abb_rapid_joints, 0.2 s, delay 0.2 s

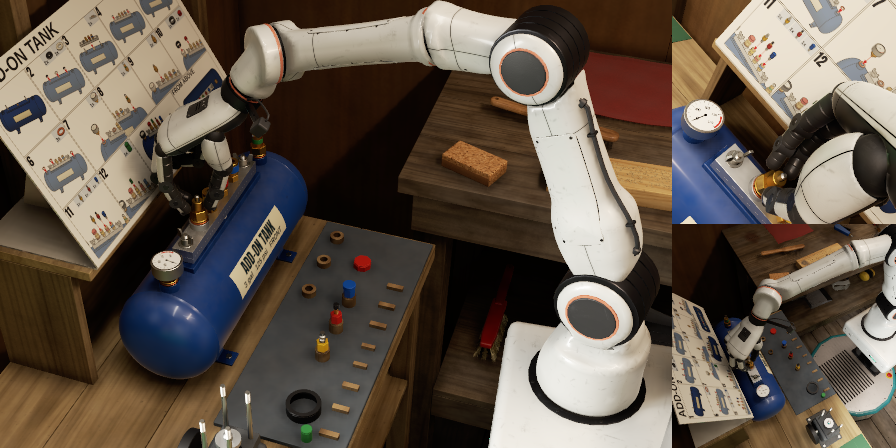R joints 18 18 94 16 45 -59, 703 -120 268, 0 -2 -100, 98 22 -1, 18, tips 22 47 177, 33 86 178, 8 87 178, -14 57 93, -30 55 85. Torso joints 490. Base. Camera 187 1088 1263, 18 -76 -63, -97 -24 1
MoveAbsJ [17.6,17.5,93.8,15.6,45.0,-59.1], vmax, fine, tool0;
g_MoveTo 18.0;
Set_thumb [21.7,46.9,176.8];
Set_index [33.5,85.9,178.2];
Set_middle [8.5,86.5,177.9];
Set_ring [-14.2,56.8,93.5];
Set_little [-30.4,55.0,84.7];
Set_torso [489.6];
Set_base [0.0,0.0,0.0];

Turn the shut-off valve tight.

MoveAbsJ [18.2,18.1,93.1,17.4,46.7,-63.0], vmax, fine, tool0;
g_MoveTo 9.1;
Set_thumb [21.7,55.0,174.7];
Set_index [33.3,78.6,176.7];
Set_middle [8.8,79.0,176.7];
Set_ring [-14.3,57.4,92.7];
Set_little [-29.7,55.5,83.8];
Set_base [-0.1,0.1,0.0];
